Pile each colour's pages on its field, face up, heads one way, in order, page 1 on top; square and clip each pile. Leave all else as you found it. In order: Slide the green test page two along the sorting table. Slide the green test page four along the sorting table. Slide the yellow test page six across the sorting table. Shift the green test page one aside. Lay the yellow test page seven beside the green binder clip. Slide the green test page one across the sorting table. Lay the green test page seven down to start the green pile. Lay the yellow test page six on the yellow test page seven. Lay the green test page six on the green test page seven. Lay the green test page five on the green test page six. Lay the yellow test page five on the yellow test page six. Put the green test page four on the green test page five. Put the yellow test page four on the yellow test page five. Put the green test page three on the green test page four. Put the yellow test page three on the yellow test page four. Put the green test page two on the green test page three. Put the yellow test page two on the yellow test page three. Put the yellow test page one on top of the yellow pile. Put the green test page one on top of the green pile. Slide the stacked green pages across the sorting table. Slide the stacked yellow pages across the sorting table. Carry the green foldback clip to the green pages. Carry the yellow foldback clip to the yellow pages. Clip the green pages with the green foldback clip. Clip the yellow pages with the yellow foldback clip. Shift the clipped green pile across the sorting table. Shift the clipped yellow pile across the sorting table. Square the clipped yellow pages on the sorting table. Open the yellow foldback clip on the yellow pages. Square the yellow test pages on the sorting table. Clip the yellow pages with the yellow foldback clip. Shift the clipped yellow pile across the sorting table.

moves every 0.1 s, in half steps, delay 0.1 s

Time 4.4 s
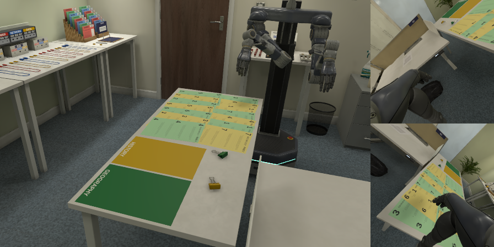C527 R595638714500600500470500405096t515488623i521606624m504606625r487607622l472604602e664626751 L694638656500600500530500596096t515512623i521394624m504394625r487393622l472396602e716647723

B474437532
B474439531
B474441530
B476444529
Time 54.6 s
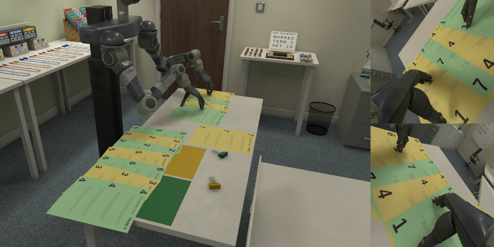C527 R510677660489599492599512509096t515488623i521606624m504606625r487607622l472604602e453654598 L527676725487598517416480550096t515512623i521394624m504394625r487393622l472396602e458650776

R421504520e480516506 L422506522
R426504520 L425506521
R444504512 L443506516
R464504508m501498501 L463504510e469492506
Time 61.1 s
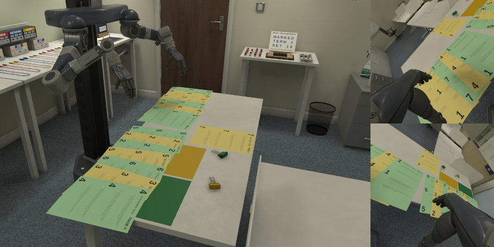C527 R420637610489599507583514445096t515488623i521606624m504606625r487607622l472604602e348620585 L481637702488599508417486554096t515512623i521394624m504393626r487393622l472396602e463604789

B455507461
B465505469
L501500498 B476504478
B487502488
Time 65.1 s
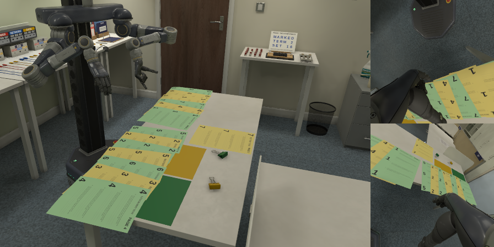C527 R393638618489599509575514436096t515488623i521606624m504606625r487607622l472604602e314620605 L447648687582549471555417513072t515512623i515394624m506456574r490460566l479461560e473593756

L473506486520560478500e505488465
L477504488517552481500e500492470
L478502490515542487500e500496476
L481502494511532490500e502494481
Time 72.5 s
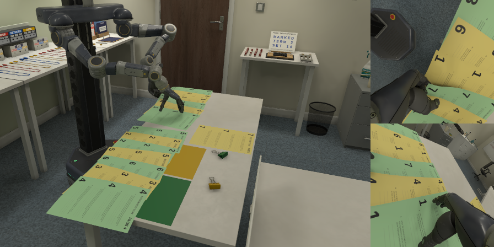C527 R481674635489599489594514531096t515488623i521606624m504607626r487607622l472604602e386612628 L468674690567543440532410471009t515470625i515437626m506456575r490460566l478461560e471591769

R480514447m500499500 L492508503t500495500i501507500
R488522477e496502498 L494508504t500495500i501507500
R493516495 Lt500495500i501507499
Lt500495500i501507499
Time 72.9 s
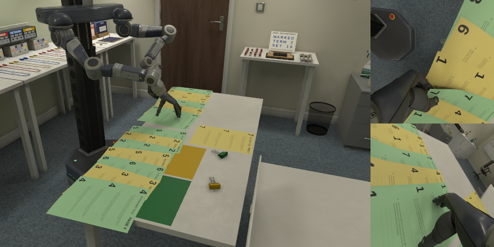C527 R478677626489599489594514531096t515488623i521606624m504606625r487607622l472604602e383613625 L467676690567543440532410471000t515465625i516445626m506456575r490460566l478461560e470593769

Lt500495500i501506498
Lt500494500
Lt500493499i500502499
Rm499500500 Lt500490497i501507498m500500499l500500499
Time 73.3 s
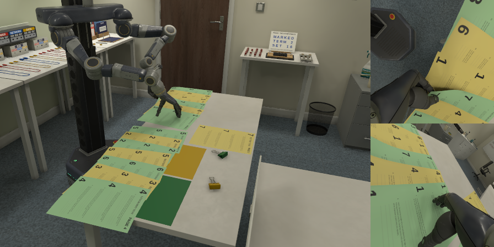C527 R478677626490599489594513531096t515488623i521606624m505606625r487607622l472604602e383613624 L467676690567543440532410471000t515464626i517450625m506456575r490460566l478461560e470593769

Lt501485495i502511496m500500497r500500497l501500497
hold
Li502512495m500500497r500500497l501499497
Lm500500497r500500497l501499497
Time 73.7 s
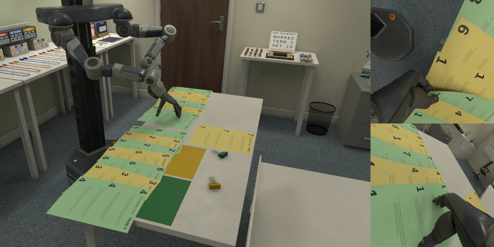C527 R478677626490599489594513532096t515488623i521606624m504606625r487607622l472604602e383613624 L467676690567543440532410471000t516463626i518449626m506456572r490460563l479461557e470593769

Lm500500497r500500497
Lm500500497r500500497l500500498
L498486504m500500497r500500497l500500498
L499468506m500500497l500500498
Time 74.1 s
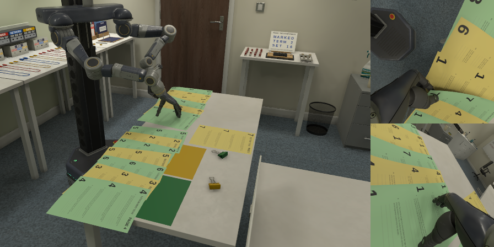C527 R478677626490599489594513532096t515488623i521606624m504607625r487607622l472604602e383613624 L467676690567543440532410471000t516462626i518449626m506456568r490460560l479460554e470593769

L507444510499500497500m500500497r500499498l500499498
L513422515495502496500m500500497l500499498
L519410517494504493500r499499499
Rm500500501 L519408517492504492500m500499498r499499499l500499499
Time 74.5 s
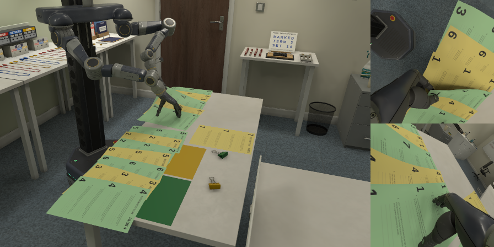C527 R478677626490599489594513532096t515488623i521606624m504606625r487607622l472604602e383613624 L470662693567540438530409473000t516462626i518449626m506456564r491459558l479459552e469582774

L522408514492502492500
L524408511492502492500r500499499e461444553
L527406503491502490500r500499499e460482565
L532404501491502490500e461506564
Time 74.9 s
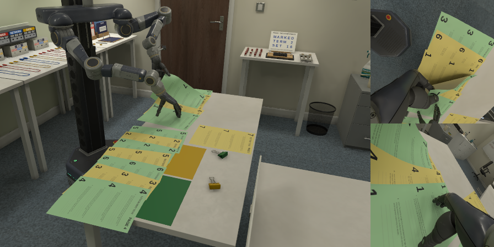C527 R478677626490599489594513531096t515488623i521606624m504607626r487607622l472604602e383613624 L475641696568533435524406477000t516462626i518449626m506455563r490459557l478458551e462565784

L536404498491502490500r500498499e465504550
L537404496490500489500e471506540
R492474492 L536404494490500489500e480518530
R485436485 L536404494491502490500e485514524
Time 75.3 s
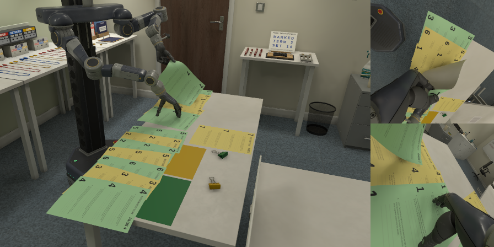C527 R478677626490599489594513531096t515488623i521606624m504607626r487607622l472604602e383613624 L483619695570523432517403484000t516462626i518449626m506455563r490457556l478458551e454565796

R466424478500508500500 L536412488491502490500
R438438472502518501500m500500499 L538422478490500489500e513514490
R417456465504524502500 L542442460492500492500e534522467
R407466463504526500500 L549464443495500496500e546506441
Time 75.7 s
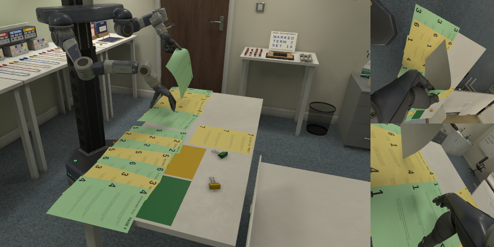C527 R468663620489599491596513523096t515488623i521606624m504606625r487607622l472604602e374611615 L492601691570514430510401490000t516462626i518449626m506455563r490457556l478458551e453568798

R402470463504528500500 L554482428e553508429
R400470464505528502500 L554494417497500497500e557528416
R400470464505528502500 L555500415e550526411
R402472465504528502500 L555502415499498497500
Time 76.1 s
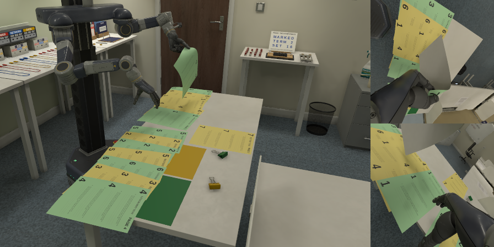C527 R447656612488599496599513502096t515488623i521606624m504606625r487607622l472604602e354614605 L505597675570511430508401492000t516462626i518449626m506455563r490457556l478458551e464571783

R400470464504528502500e416506487 L555500415497498497500
R402470465505526502500e416502491 L553500414
R430480476504518502500 L548500412497500497500
R471492492 L540500409
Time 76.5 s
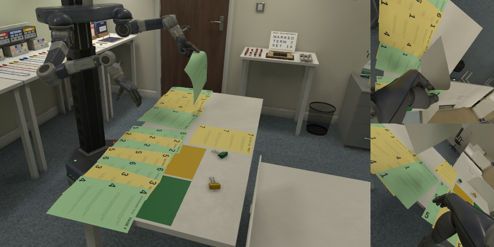C527 R427650605487599502598513483096t515488623i521606624m504606625r487607622l472604602e334616602 L517597655571509430507400493000t516462626i518449626m506455563r490457556l478458551e472573764

R496498498501502503500 L530502406
L517500402
R499498502500500500500 L505498399
L499498399
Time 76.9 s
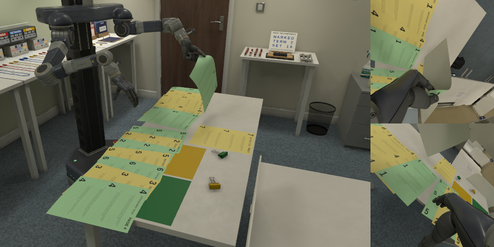C527 R425649604486599503597514481096t515488623i521606624m504606625r487607622l472604602e331616602 L524598633571509430506400494000t516462626i518449626m506455563r490457556l478458551e473575742

L496498430e481498424
L496498474
hold
hold
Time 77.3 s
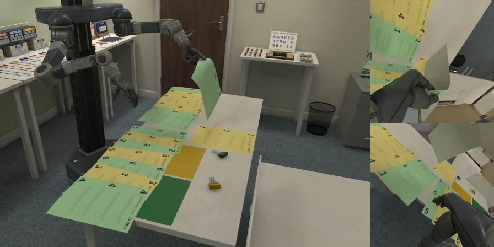C527 R425649604487599503597514481096t515488623i521606624m504606625r487607622l472604602e331616602 L523598621571509430506400494000t516462626i518449626m506455563r490457556l478458551e470574727

hold
hold
B501500500
B505502500
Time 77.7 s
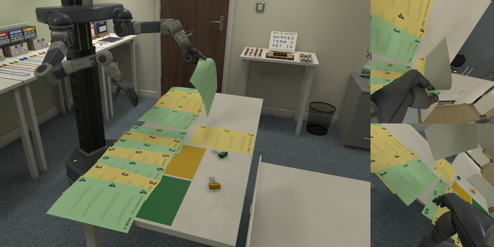C527 R425649604487599503597514481096t515488623i521606624m504606625r487607622l472604602e331616602 L524598621571508430506400494000t516462626i518449626m506455563r490457556l478458551e470574727

B512506500
L502502501 B521511500
B530515501
B538519501
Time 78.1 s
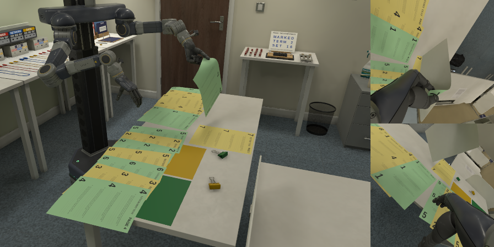C527 R432649602487599503597513481096t515488623i521606624m504606625r487607622l472604602e337616600 L530597619571508430506400494000t516462626i518449626m506455563r490457556l478458551e476574725

B544522501
B547524500
L498496504 B549525501
R497498503 B550525501
